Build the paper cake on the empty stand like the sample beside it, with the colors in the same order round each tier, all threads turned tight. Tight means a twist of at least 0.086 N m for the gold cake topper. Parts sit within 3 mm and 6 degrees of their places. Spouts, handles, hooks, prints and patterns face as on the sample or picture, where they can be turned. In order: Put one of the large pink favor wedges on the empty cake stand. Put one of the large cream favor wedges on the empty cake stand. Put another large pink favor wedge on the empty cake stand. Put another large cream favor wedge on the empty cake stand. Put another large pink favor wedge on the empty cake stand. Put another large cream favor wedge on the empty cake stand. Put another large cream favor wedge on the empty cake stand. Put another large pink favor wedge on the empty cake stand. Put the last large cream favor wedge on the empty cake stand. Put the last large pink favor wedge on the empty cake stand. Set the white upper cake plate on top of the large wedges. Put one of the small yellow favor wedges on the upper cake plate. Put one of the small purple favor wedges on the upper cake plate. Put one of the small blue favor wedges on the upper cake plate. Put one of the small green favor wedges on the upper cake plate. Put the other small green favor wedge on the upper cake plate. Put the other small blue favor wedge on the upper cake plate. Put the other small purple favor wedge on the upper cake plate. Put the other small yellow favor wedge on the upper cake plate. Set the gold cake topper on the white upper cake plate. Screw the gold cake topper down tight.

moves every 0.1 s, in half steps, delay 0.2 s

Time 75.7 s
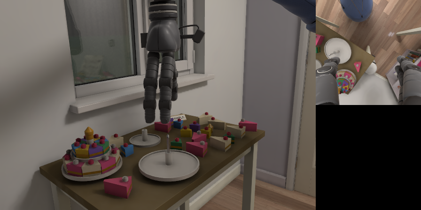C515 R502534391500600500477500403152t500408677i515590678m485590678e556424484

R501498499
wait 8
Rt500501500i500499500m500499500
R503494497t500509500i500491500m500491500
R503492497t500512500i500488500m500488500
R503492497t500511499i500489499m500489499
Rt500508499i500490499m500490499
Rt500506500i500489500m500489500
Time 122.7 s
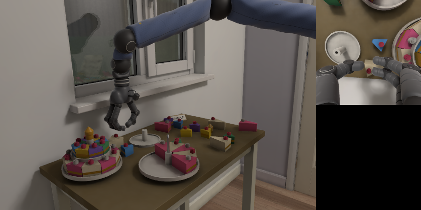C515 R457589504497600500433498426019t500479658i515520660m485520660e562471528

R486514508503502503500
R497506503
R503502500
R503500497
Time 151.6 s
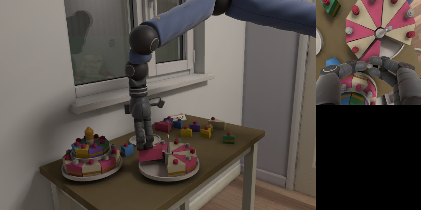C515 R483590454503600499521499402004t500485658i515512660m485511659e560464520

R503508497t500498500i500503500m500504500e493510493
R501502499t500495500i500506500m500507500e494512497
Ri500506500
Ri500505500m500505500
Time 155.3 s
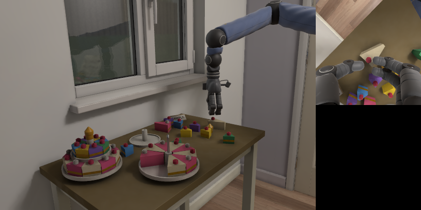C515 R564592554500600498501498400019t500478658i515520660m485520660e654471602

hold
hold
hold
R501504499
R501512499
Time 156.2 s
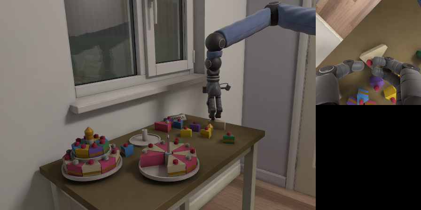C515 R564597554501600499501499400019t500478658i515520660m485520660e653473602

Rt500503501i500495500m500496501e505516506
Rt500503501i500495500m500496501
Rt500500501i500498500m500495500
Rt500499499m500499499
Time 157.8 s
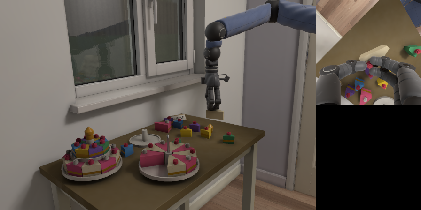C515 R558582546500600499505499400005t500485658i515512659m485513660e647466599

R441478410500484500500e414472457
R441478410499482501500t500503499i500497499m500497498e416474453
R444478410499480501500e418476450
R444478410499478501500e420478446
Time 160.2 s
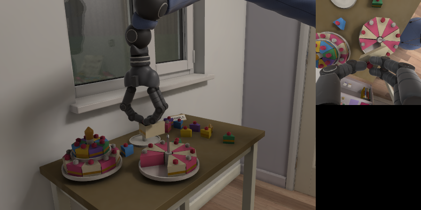C515 R484565440501600500593499464005t500485658i515512660m485513660e564444508

R500566497500492500500i500496498m500496498
R503546497t500504498
R503526497501498501500t500503499i500498499m500497499
R503510497
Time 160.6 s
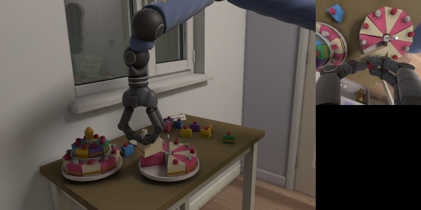C515 R484579439502600500595498470004t500485658i515511660m485513660e561451507

hold
hold
hold
R501498499
hold
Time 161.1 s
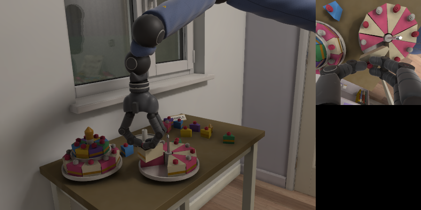C515 R484581439501600500595499470004t500485658i515511660m485513660e560453507

hold
R501506499501496499500
R503518500503494497500
R506534503506496497500
R507542507506496497500e487522482
R510538507e489522491
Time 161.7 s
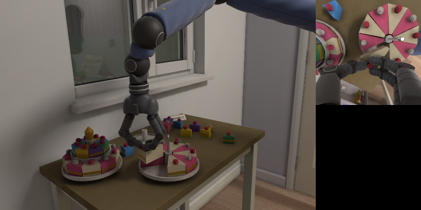C515 R484583440502600501596498473004t500485658i515511660m485513660e559454506

R508528506t500502499i500499500e493520501
R507518502t500501500m500499500
R501510499t500499500i500501500m500501500
R500504497t500498500i500502500m500502500
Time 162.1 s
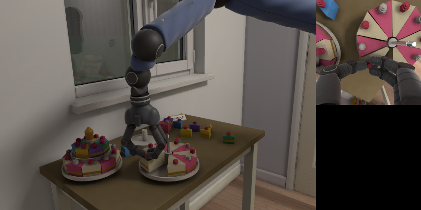C515 R485592441503600503597498474004t500485658i515511660m485513660e557458505

Rt500496500i500504500m500504500
Rt500495500i500505500m500504500
Rt500497500m500504500
Rm500503500
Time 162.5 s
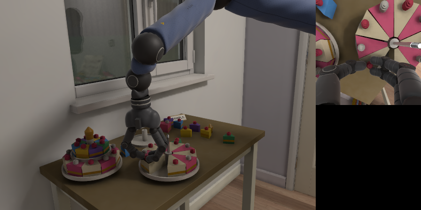C515 R485593441503600503597498474009t500483659i515514660m485515660e557459505

Rm500503500
R503496497m500502500
R503492497m500501500
R501486499i500501500m500499500
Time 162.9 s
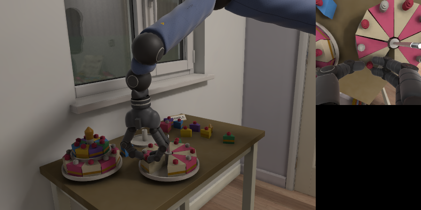C515 R485593441503600503597498474016t500480659i515517660m485519660e557459505

R501474501t500499500i500502500m500501500
R503456503i500502500
R505444517500502500500i500502500m500501500
R508442539500504500500
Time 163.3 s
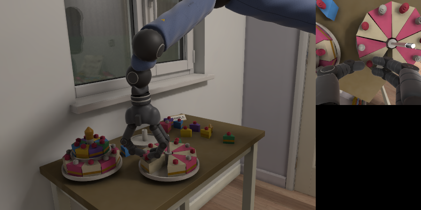C515 R486588442503600503597498474018t500479659i515519660m485520660e559456506

R514450566500506500500e528470548
R518466587500508500500e533476562
R519480600500510500500
R520494604500514500500
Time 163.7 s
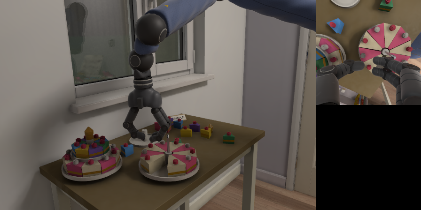C515 R488578455503600503595498470019t500479659i515520660m485520660e565448516

R521500606500518500500
R521506606500520500500e535510576
R520508604500522500500e537512572
R520510604500526500500e537518572
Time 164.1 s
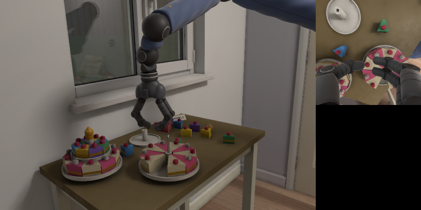C515 R492578475503600502592498460019t500479659i515520660m485520660e572449530

R520512604500530500500e538522574
R520510604499532501500e541520571
R521510603499530501500e544526571
R523510604501528501500e544548580
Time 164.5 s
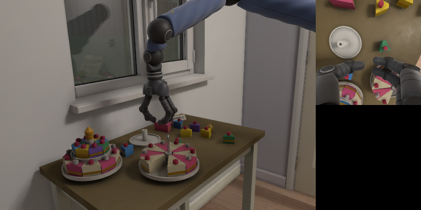C515 R497582501502600500580498440019t500479659i515520660m485520660e583452550

R521512606501526501500e544552577
R520514604501524501500e541540562
R521516603500522500500e542526551
R519516600500518500500
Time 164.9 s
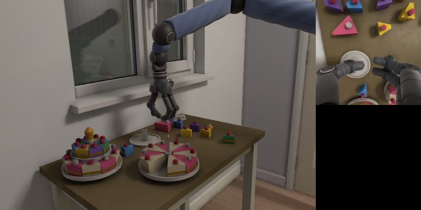C515 R501584521501600499569499427019t500479659i515520660m485520660e591458563

R518518593501514501500
R515522578501510501500
R512520557501508501500
R509516533501506501500
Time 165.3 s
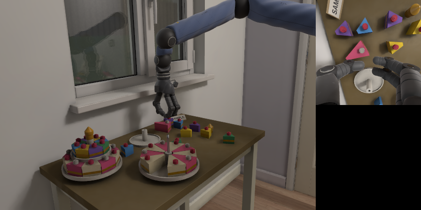C515 R505590544501600499559499419019t500479659i515520660m485520660e602464575

R505510514
R503504503
hold
R502498496
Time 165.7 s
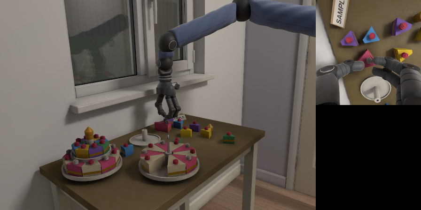C515 R506593549500600499556499417019t500479659i515520660m485520660e604466577

hold
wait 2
R501504499
R501512499
R503522497
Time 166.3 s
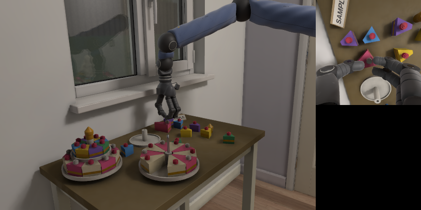C515 R506593549500600499556499417019t500479659i515520660m485520660e604467577

R500524497t500505500i500496500m500496500e493538507
R500518497i500495500m500495500e493538507
R503510497t500505500i500495500m500495500e494522503
Rt500503500i500495500m500495500e493510498
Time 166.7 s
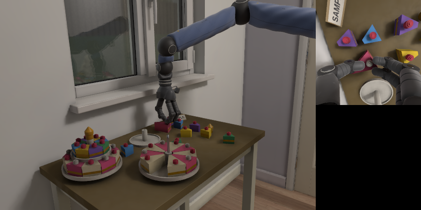C515 R506598549500600499556499417015t500481659i515518660m485519660e603470578

Rt500503500i500495500m500495500
Rt500498500i500499500m500495500
R501498499t500500499i500499499m500499499
Rt500502498i500498498m500499498
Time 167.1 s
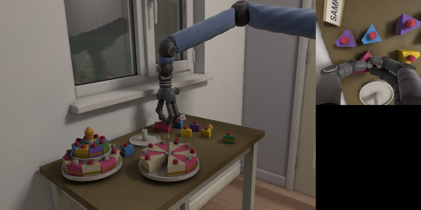C515 R506599548500600499556499417006t500484659i515513661m485513661e603472578

Rt500504497m500499498
R500496497t500503498
R500486497t500503499i500497499m500498499
R502476496
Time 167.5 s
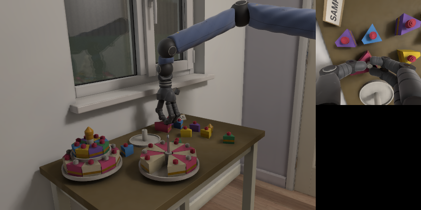C515 R506599549500600499556499417006t500484658i515513660m485513660e603472579

R499458487501504499500
R495444472501508499500t500503499m500497499
R489438444500516500500
R486446420500526500500i500497499
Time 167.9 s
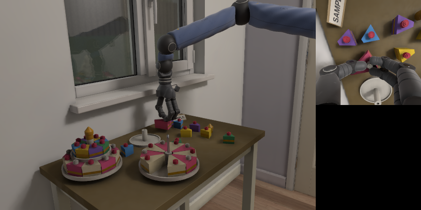C515 R506594547501600500555499416005t500485658i515512660m485513660e604471578

R483456404500534500500t500504498m500497499e460488463
R479468397500538500500e452494457
R479476394499538499500e449500454
R480480396499538499500t500505498i500496499m500496499e448490447
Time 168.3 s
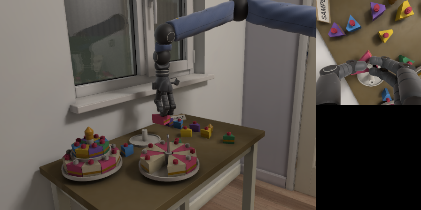C515 R502583530500600500537500407005t500485658i515512660m485512660e599466573

R480484396500540500500e450478440
R479486394500540500500e451486441
R479488394500538500500e450504446
R479488394499538501500e451506444
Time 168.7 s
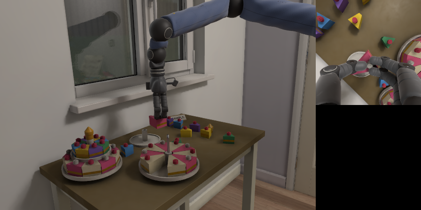C515 R497580508500600500508500400004t500485658i515512660m485512660e589462562

R481488395499538501500e454484433
R484488395500538500500e456482429
R486486393500538500500e456500435
R489488391499540501500e457510439
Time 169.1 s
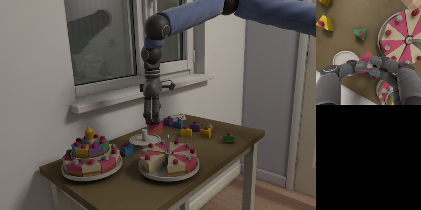C515 R492578486500600499480500402004t500485658i515512660m485512660e578460549

R491490394499540501500e463490431
R496488392499538501500e465486426
R504488393500538500500e466500434
R513488393500538500500e468512442
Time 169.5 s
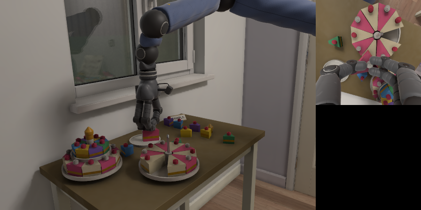C515 R489576464500600499453499412004t500485658i515512660m485512660e570458534

R524494396499538501500e475498441
R532500402499540501500e482486443
R529512422500538500500
R523526443500536500500
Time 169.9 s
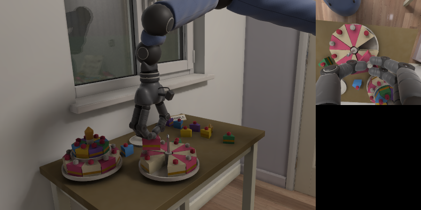C515 R492575441499600500430499429004t500485658i515512660m485512660e563457520

R513530469499528501500
R505520487497518500500
R502508496
R503502497
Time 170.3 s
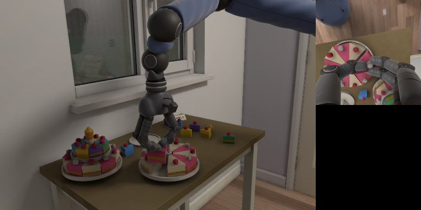C515 R496580431499600500415499447004t500485658i515512660m485512660e560459513

hold
hold
hold
hold
hold
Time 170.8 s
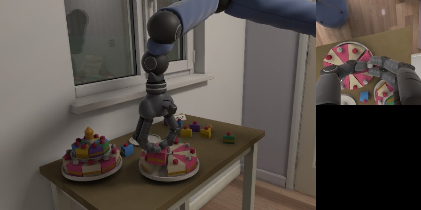C515 R496581431499600499414499449004t500485658i515512660m485512660e559461514

R501500499
hold
R501498499
hold
hold
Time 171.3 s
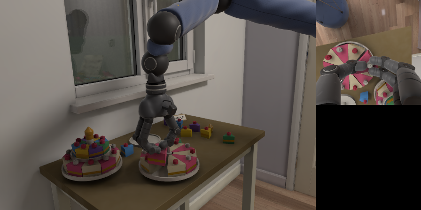C515 R496581431499600499414499449004t500485658i515512660m485512660e559461514

R503506500504500499500
R504518502507500499500
R506534503507498499500e489514483
R507542507e490520490
R507538507
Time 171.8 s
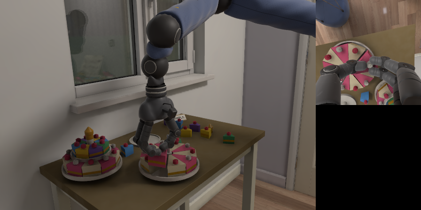C515 R496584432500600502414501449004t500485658i515512660m485512660e558462512

R505528506i500496498
R503518503t500502498i500499498m500499498
R501512499501500499500t500498499i500503499m500503499
Rt500495500i500506500m500506500
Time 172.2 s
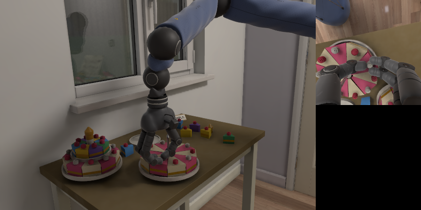C515 R497592434500600503415502448004t500485659i515512660m485512660e557465512

Ri500506501m500506501
Ri500505501m500506501
Ri500502500m500502500
R501496499
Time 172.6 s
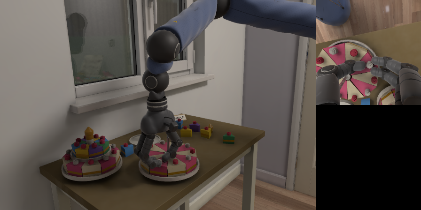C515 R497593434501600503415503448014t500481658i515517660m485517660e557467511

R501488499
R501474499t500496500i500504500m500503500
R501452501t500491500i500509500m500509500
R501438510m500508500
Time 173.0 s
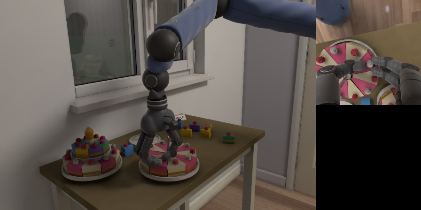C515 R497591434501600503415503448017t500479658i515519660m485519660e557465512

R496434528e519462521
R491440549500500500500e524464532
R486456573499500501500e528476548
R482474593e529492561
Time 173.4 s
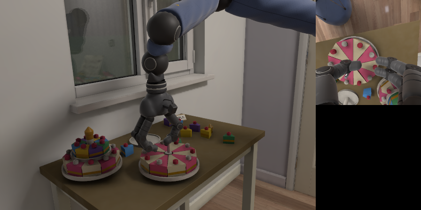C515 R496580438501600503415502448033t500472658i515527660m485527660e560459514

R479490604499500501500e529502566
R479502607497500503500e529508566
R479512607498502504500e529514566
R480516605498502504500e527518562
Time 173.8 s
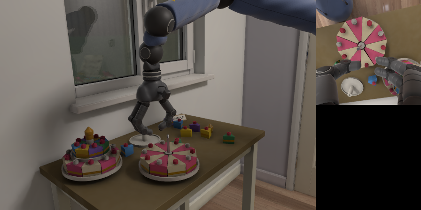C515 R492576458500600501415500448034t500471658i515528660m485527660e567456527

R480520603497500503500e526524560
R480524605497500503500e527526559
R480524605498500504500e526526555
R482526604498502504500e525528551
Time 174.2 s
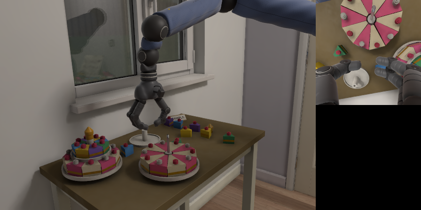C515 R487581484497600499414497448034t500471658i515528660m485527660e575460544

R480526603498502504500e522528545
R481530600e518530538
R483530584500500503500e512528527
R488528566
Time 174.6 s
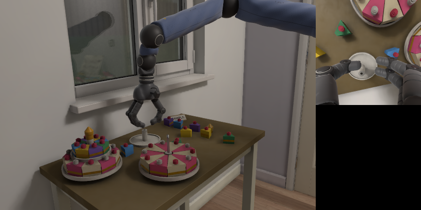C515 R484586504495600497414495449034t500471658i515528660m485527660e580463552

R493522542
R496516520
R500506506
R501500499
